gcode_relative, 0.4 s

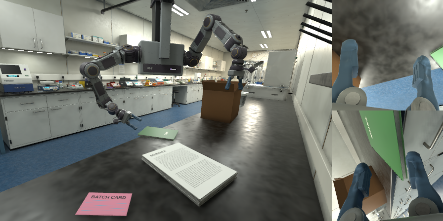R 205 -184 48, 43 79 -44, -17 -41 -90, 46. L 409 314 293, 0 0 -100, 0 -100 0, 72. Base. Camera 1139 -289 356, -93 28 -23, 28 96 4

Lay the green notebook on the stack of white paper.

T1 G91 G1 X1.6 Y3.8 Z-27.7 A15.9 B-8.1 C-2.0 S46.0
